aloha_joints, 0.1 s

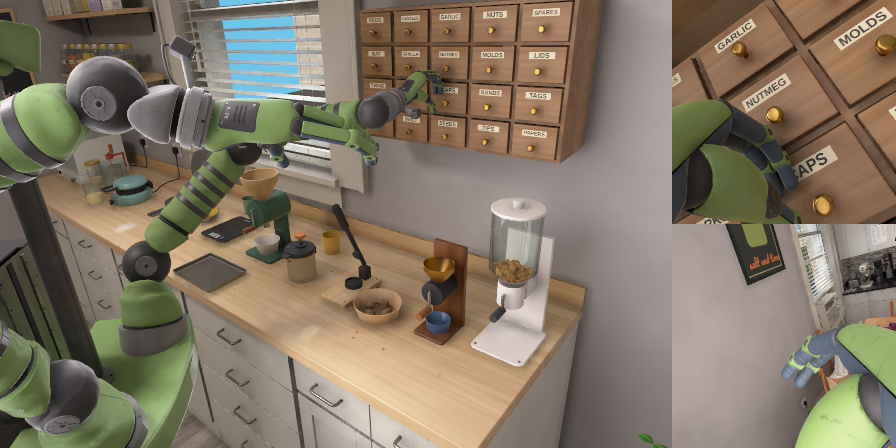R joints -20 -16 -7 90 -21 41 53, 549 -303 712, 55 57 -62, 81 -56 20, 118, tips 15 -28 141, 23 110 144, 6 110 144. L joints 19 40 53 61 36 -68 -97, 862 440 623, 61 62 -49, -35 -34 -87, 39, tips 15 -13 146, 23 -69 143, 6 -67 144. Torso joints 586. Camera 555 -899 888, 1 91 -41, 100 -4 -7
[0.336, 0.705, 0.923, 1.072, 0.628, -1.185, -1.699, 0.33, 0.015, -0.013, 0.146, 0.023, -0.069, 0.143, 0.006, -0.067, 0.144, -0.345, -0.275, -0.130, 1.568, -0.362, 0.713, 0.927, 1.00, 0.015, -0.028, 0.141, 0.023, 0.110, 0.144, 0.006, 0.110, 0.144, 0.586]

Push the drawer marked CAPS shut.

[0.382, 0.640, 0.953, 1.224, 0.657, -1.264, -1.650, 0.48, 0.014, -0.009, 0.146, 0.023, -0.079, 0.144, 0.007, -0.083, 0.146, -0.344, -0.279, -0.130, 1.573, -0.363, 0.711, 0.927, 1.00, 0.015, -0.028, 0.141, 0.023, 0.110, 0.144, 0.006, 0.110, 0.144, 0.587]
